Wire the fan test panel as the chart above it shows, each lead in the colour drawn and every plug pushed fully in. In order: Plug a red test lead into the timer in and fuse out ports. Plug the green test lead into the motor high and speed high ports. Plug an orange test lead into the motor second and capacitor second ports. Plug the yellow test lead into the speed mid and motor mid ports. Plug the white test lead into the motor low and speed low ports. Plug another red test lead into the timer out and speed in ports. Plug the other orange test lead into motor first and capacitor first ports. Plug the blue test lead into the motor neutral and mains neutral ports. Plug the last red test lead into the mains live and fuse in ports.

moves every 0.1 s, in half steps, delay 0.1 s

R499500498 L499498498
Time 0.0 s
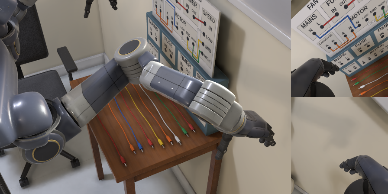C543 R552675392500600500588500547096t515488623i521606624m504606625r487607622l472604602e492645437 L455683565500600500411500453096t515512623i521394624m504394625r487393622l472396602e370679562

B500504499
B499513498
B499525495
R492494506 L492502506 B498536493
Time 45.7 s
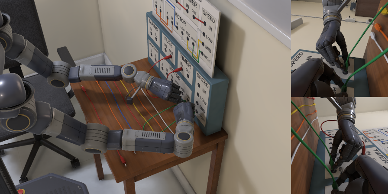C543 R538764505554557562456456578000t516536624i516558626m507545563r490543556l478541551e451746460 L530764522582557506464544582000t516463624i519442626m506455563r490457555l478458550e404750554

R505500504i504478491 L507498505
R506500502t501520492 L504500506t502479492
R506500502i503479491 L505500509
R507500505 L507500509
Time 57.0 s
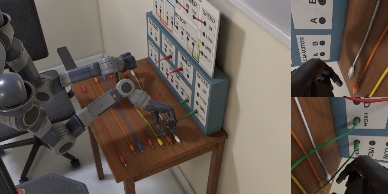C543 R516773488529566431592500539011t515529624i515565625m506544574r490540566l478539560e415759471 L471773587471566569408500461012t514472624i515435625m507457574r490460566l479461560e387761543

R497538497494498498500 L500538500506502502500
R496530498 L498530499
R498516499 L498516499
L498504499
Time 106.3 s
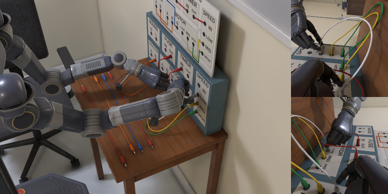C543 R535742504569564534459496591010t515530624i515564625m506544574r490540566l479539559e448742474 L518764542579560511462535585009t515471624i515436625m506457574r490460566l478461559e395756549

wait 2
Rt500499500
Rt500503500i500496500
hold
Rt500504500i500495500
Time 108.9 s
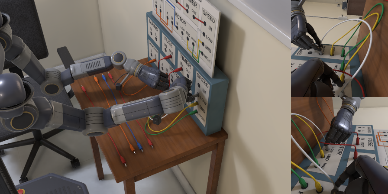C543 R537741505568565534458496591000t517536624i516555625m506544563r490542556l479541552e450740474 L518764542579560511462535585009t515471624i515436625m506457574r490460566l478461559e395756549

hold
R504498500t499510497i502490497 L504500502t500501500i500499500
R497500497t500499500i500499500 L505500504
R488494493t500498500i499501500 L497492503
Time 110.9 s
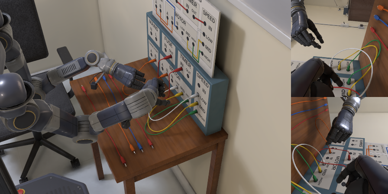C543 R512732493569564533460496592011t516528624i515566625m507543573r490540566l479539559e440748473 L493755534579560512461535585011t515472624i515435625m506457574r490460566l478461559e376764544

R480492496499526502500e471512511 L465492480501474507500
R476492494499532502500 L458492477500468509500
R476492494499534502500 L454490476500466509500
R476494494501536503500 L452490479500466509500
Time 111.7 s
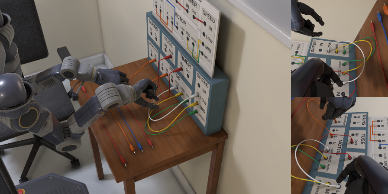C543 R503736489574567497509496600011t516528624i515566625m507543574r490540566l479539559e419759470 L471753535555569547421526555011t515472624i515435625m506457574r490460566l478461559e361766540

R477550488501532503500 L454512576502466510500
R479552489499532502500 L459514580502464510500
R479552489499532502500 L461514579500464509500
R477550488499532502500 L461514579500466509500
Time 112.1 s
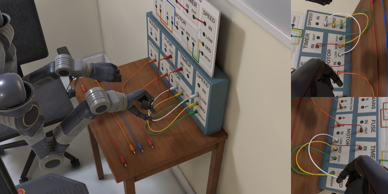C543 R498747486569569479533496594011t516528624i515566625m507543574r490540566l479539559e405765456 L461756553536572559407520532011t515472624i515435625m506457574r490460566l478461559e356766539

R477550488499532502500 L461516579502466510500
R479550489501532503500 L461514579502464510500
R479552489501532503500 L463514580502464510500
R481550489501532503500 L464514578502466510500
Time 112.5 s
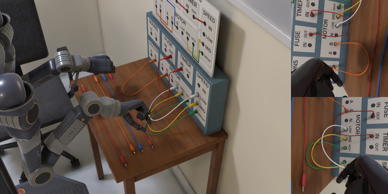C543 R494757483562570464552497585011t516528624i515566625m507543574r490540566l479539559e400766445 L453759569517573566401513510011t515472624i515435625m506457574r490460566l478461559e354766539

R488542493501532503500 L473514567500466509500
R496532498500534504500 L486512553500468509500
R508518506500536504500 L505514535500470509500
R519504511499536502500 L519512517500472509500
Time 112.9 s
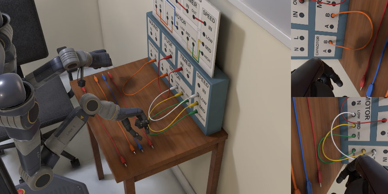C543 R492766482548571449575498567011t516528624i515566625m507543574r490540566l479539559e400766444 L448763583492574567402506482011t515472624i515435625m506457574r490460566l478461559e361766539

R521498511499534502500 L525510508501474507500
R520498509501532503500e513488580 L523508508501474507500
R517498507501526503500 L515506505502480505500
R510498507499518502500 L510504502501486503500
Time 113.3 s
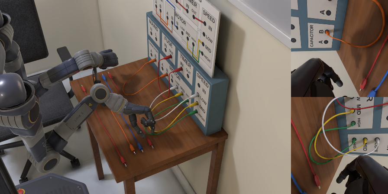C543 R496766483534572440587500549011t516528624i515566625m507543574r490540566l479539559e403764457 L452765585477573565406501466011t515472624i515435625m506457574r490460566l478461559e371765541

R504498502 L506502502
R500498500
hold
hold
R499520502494504498500 L498520495507500503500
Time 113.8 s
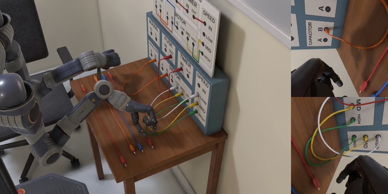C543 R497766484530572437590500544011t516528624i515566625m507543574r490540566l479539559e404763463 L453766585474572564408500461011t515472624i515435625m506457574r490460566l478461559e375764541

R499544502487508494500 L500542491513498506500
R499552502488508493500 L501552492513498506500
R499548502492506494500 L501548494511498505500
R497540501494504498500 L500540496
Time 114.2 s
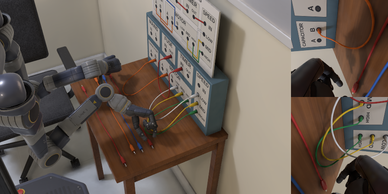C543 R497773484529567431592500539011t516528624i515566625m507543574r490540566l479539559e403764461 L453773584470567568408500460011t515472624i515435625m506457574r490460566l478461559e372765541

R497530501 L499530497
R498516499 L498518499
R498506499
L498502499500500500500i500499500
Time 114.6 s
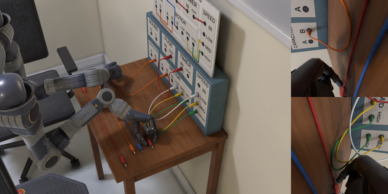C543 R497779485529564429593500538011t515528624i515566625m507543574r490540566l479539559e403764460 L454779584469564570408500460011t514472624i515436625m506457574r490460566l478461559e370765540

Ri500499500
Li500499500
R499502497t501504500i500496500 Lt501496500i500503500
Ri501495500 Lt501495500i501504500
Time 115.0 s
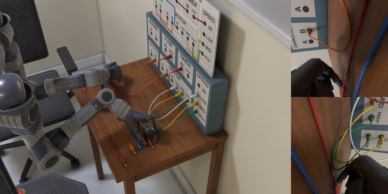C543 R497780485529564429593500538011t514528624i515566625m507543574r490540566l479539559e403764460 L454779584469564570408500460011t514472624i515435625m506457574r490460566l478461559e370765540

R499500497t501505500i501494500 L497500501t501495500
Rt501504500i501493500 L497500501t501495500i501506500
Rt500504500i501493499 Lt500495500
Rt500504500i501492499 Lt500495500i500506500
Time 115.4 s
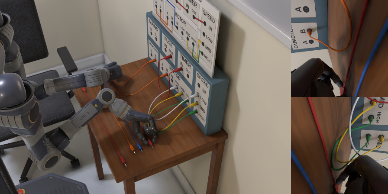C543 R497779485529564429593500538005t515533624i515562626m507543574r490540566l479539559e403764460 L454779584470564571408500460004t515467624i515437626m506457574r490460566l478461559e370765540

Rt500504500i501492499 Lt500497500i501508500
Rt501503499i501494498 Lt501496499i501507498
Rt501508497i502490496m500501498r500501498l500500499 Lt501491496i502511495m500500498r500499498l501500498
Rt502513495i503485494m500500497r500500497l500500497 Lt502485494i503515493m501500497r500500497
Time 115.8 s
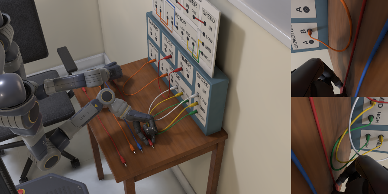C543 R497779485529564429593500538002t515535625i516559626m507543574r490540566l479539559e403764460 L454779584470564571408500460001t515465625i515441627m506457574r490460566l478461559e370765540

Rt502514495m500500497 Lr500500497l501500497
Ri502485495m500500497r500500497l501500497 Lm500500497r500500497
R498498499t501513496m500500497r500500497 L496498498m500500497r500500497l500500498
R498486499m500500497l501501498 L496486498499502502500i502515495m500500497r500500497l500500498
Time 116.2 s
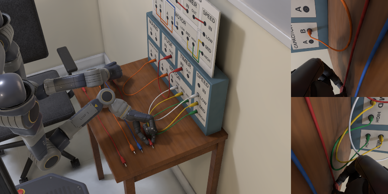C543 R497779485529564429593500538000t515536624i516558626m507544570r490540562l479539556e403764460 L454779584470564570408500460000t515463624i516441626m506457570r490460562l479460556e370765540

R498472499500496500500t500511496i502487495m500500497r500500497l500500498 L499470497500504500500t501489497i502513496m500500497r500500497l500500498
R495466502500488500500t500507498i501492497m500500497l500500498 L500464496500510500500t501493498i501509498m500500497l500499498
R491466505500482500500t500506498i501494498m500500497r500501498l500501498 L500466491500518500500t501494498i501507498m500500497r500499498l500499498
R491468507500478500500m500501498 L498468488500522500500m500499498
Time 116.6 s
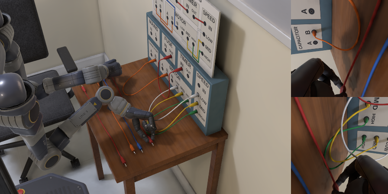C543 R497774485533564431590500543001t515535624i516558626m507544566r490540559l479540553e403764458 L454774583473564572406500466000t515464624i516441626m507456566r490460559l479460553e369765540

R492470509500476500500r499502499 L499470487500524500500r500498499l500499499
R494474508500480500500 L500474489500520500500
R496480505500486500500 L501480494500516500500
R497488501501492498500
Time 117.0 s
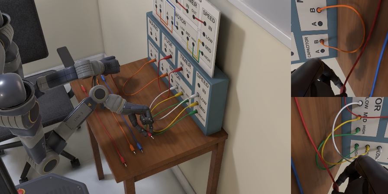C543 R496768487544564437582500557002t515535624i516558626m507545565r490542558l479541552e402765455 L454768581485564575402500481001t515465624i516441626m507455565r490458558l478459552e366766540

L499496497
hold
hold
hold
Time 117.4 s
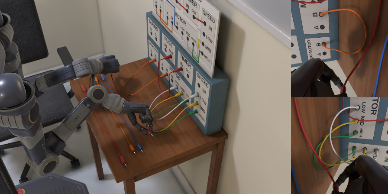C543 R496767487546564438581499559002t515535624i516558626m507545565r490542558l479541552e402765454 L455767581487564576401500483001t515465624i516441626m507455565r490458558l478459552e366766540

hold
R498500499 L498500499
R499500497 L498502499
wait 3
R491498496502492501500t501509497i501492497 L493496497499508497500t501491497i501509497
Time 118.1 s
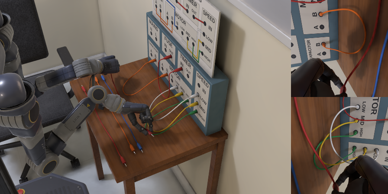C543 R496767487545564438581499559002t515535624i516558626m507545565r490542558l479541552e402765454 L455767581487564576401500483001t515465624i516441626m507455565r490458558l478459552e366766540

R485496494504482500500i501491497m500500499r500501499l500501499 L485494495496518494500t501490497m500500499r499499499
R481492489510474498500 L477492492495526491500l500500499
R476490485512468497500r500501498 L475492492493530491500m500500498
R477490483512466498500m500500499 L475492492494532489500r500500499
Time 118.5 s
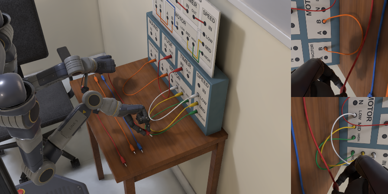C543 R493766486557567452568495573002t515535624i516558626m507545564r490543557l478542551e399766441 L451766579504567574400505501001t515464624i516441626m507455564r490457557l478459551e355766538

R480488485512466498500t501510497i502490497 L479488489494532489500
R491474492512466498500t501509497i501491497 L497476477494532489500t501489497i502510497
R502460496512466498500 L519464462494532489500t501490497i502509497
R516448503512468498500t501510497i502490497 L539456451493530491500
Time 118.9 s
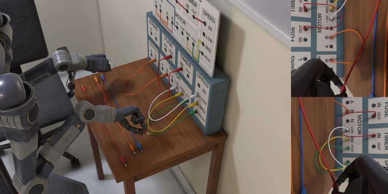C543 R491762485566569471550488586002t515535624i516558626m507545563r490543556l478542551e397765430 L451762575525569568403513522001t515464624i516441626m507455563r490457556l478459551e347765536

R525444507512470498500t501512497i502488496 L555450443493528491500
R531450509512472498500t501514496i502486495 L561448439493526491500
R533460510510472498500t502516495i503484494 L559448438494526493500
R533464510510472498500t502517493i503482493e538492599 L559446438495526491500
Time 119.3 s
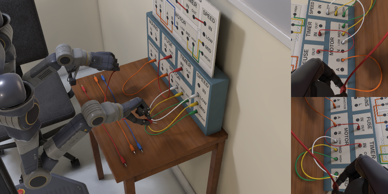C543 R498750487571570495527479594001t515536624i516558626m507545563r490543556l478542551e400766447 L466750561545570556412521543001t515464624i516441626m507455563r490457556l478459551e361766539

R533466510510472498500t502519493i503480492e549484599 L559446438493526491500
R532466512510472498500i503480492e562478588 L561448439493528491500
R535466511510472498500e575472574 L564452438495528491500e574488501
R537466510510470498500e580466561 L565458436495528491500i501510497
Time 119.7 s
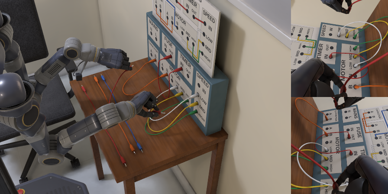C543 R506743491571568516506471596000t515536624i516558626m507545563r490543556l478542551e413761467 L480739547559568543425529559001t515464624i516441626m507455563r490457556l478459551e377764541

R537464510512470497500e585462545 L566462437493528491500i501509497
R537464510512470497500e584460532 L568468438494528489500t502488496i501511496
R536464511510470498500 L571474437494530489500t502487496i502514495
R538462512510470498500 L573482438493530491500t502485495i502515495
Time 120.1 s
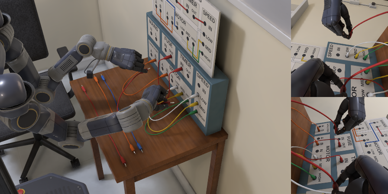C543 R513736493567565535486464592000t515536624i516558626m507545563r490543556l478542551e427755473 L495733534570566528439535571001t515464624i516441626m507455563r490457556l478459551e388761541

R541464511510470498500 L574490440493528491500t502483494i503517494
R540470513510474498500t502516494i503483494 L572498449493524491500t502481493i503519493
R539478517507480499500t501514495i502485495 L567504461495520491500t502480493i503520492
R540490524504488500500t501512496i502487495 L559508484496512494500
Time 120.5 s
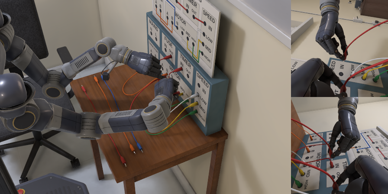C543 R524728498558561554465458584000t515536624i516558626m507545563r490543556l478542551e447743474 L514731520578562508458542580000t515463624i516442626m507455563r490457556l478459551e402753543

R540500528503494499500t501508498i502491497 L554510501497506497500
R536506527t501509497i502490496 L546510509
R532506522t501512496i502488496 L538506512
R519504512t501514495i502486495 L520502509t502483494i503517494
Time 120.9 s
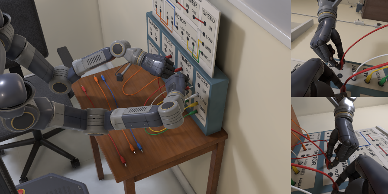C543 R532729503556560557463457582001t515535624i516558626m507545563r490543556l478542551e451739474 L525733521579561506461544581000t515463624i516442626m507455563r490457556l478459551e408748544

Rt501509497i501491497 Lt502489496i502511496m500499500r500499499
Lt501491497i501509497
hold
L498500499
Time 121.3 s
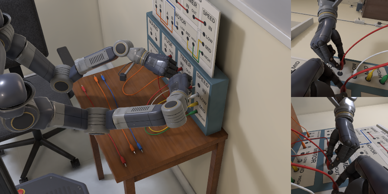C543 R533730504557560557463457582002t515535624i516558626m507545563r490543556l478542551e452738474 L525733521579560506461544581001t515464624i516441626m507455563r490457556l478459551e409748544

hold
R497498503
hold
hold
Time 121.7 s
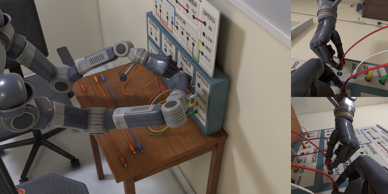C543 R533730504557560557463457582002t515535624i516558626m507545563r490543556l478542551e452738474 L526733521579561506461544581001t515464624i516441626m507455563r490457556l478459551e409748544

hold
hold
hold
R500498500504498502500 L497498503501504498500
R500498500507498503500e507490505 L497498503502506496500
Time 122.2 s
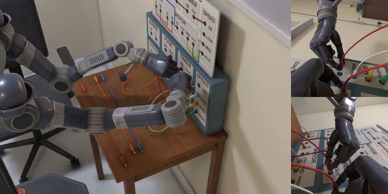C543 R533730504557560557463457582002t515535624i516558626m507545563r490543556l478542551e451738474 L526733521579561506461544581001t515464624i516441626m507455563r490457556l478459551e409748544

R500498500509498504500 L497498503502506496500
R499500502507498503500 L497500503502506496500
L497498503501504498500
L497498501
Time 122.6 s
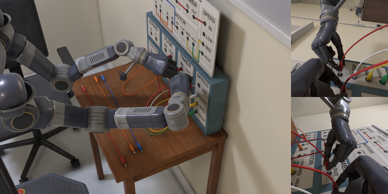C543 R534730504554558561463452579002t515535624i516558626m507545563r490543556l478542551e452737475 L526733522581558503466544583001t515464624i516441626m507455563r490457556l478459551e409748545

hold
hold
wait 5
R504498502493500497500 L499498506
R510496502487500494500 L502498510499502502500
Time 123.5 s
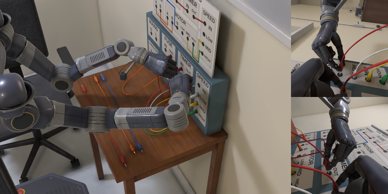C543 R534730504554558561463451579002t515535624i516558626m507545563r490543556l478542551e452737475 L526733522581558502466544583001t515464624i516441626m507455563r490457556l478459551e409748546

R511496500492500494500 L506498511
R509498500 L507498509
R507500499 L504500506
R505498498 L500500504
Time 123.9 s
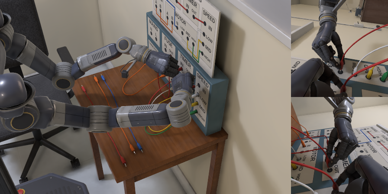C543 R536730505556560558461457582002t515535624i516558626m507545563r490543556l478542551e454736474 L527733524581559501467544583001t515464624i516441626m507455563r490457556l478459551e410747547

R502496501 L501498503
R501498503
R501498503 L502498501
R501498503 L502498501
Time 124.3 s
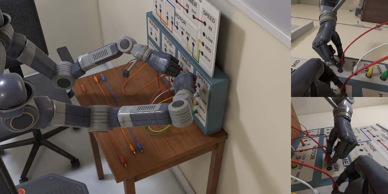C543 R538730505556560558461457582002t516535624i516558626m507545563r490543556l478542551e455735473 L528733524581559501467544583001t515464624i516441626m507455563r490457556l478459551e411746547

R500498504t500511497
Rt501513496i502489496 L501498503
R503500503t500515495i502487495 L503500503
R505500504t501516494i503485494 L503500503t500490497i502511496
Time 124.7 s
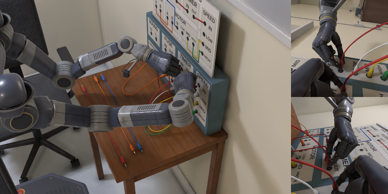C543 R538729505556560558461457582001t516535624i516558625m507545563r490543556l478542551e455734473 L528733524581559501467544584001t516464624i516441626m507455563r490457556l478459551e411745547

R505498504t501518493i503483493 L503500503t499488496i502513495
R505500504t501520493i503481493 L505500504t500486495i503515495
R505502504t500519493 L506500507t500484494i503516494
R507502505 L506500507t500482493i503518493
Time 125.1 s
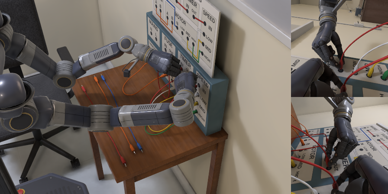C543 R539729505556560558461457582000t517536624i516558626m507545563r490543556l478542551e456734473 L529733525581559501467544584000t516463624i516441626m507455563r490457556l478459551e412745547

R506502502i504480492 L506500507t500481493i503520492
R506500502 L504502506
R507502503 L506502507
R508502506 L506500507
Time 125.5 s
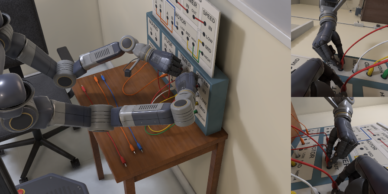C543 R540730505556560558461457582000t517536624i520558626m507545563r490543556l478542551e456733473 L530734525581559501467544584000t516463624i518441626m507455563r490457556l478459551e412744547

R508502508 L508500508
R509502508 L510500507
R509502508 L512500507
R512504507 L511502509
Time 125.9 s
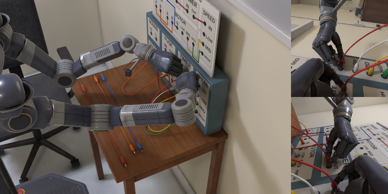C543 R540730506556560558461457582000t517537624i521558626m507545563r490543556l478542551e457733473 L530733526581559501467544584000t516463624i518441626m507455563r490457556l478459551e413744547

R513504506500500500500 L510502511
R515504506 L510504513
R514504508t501518493 L512504512
R513504510 L513502510
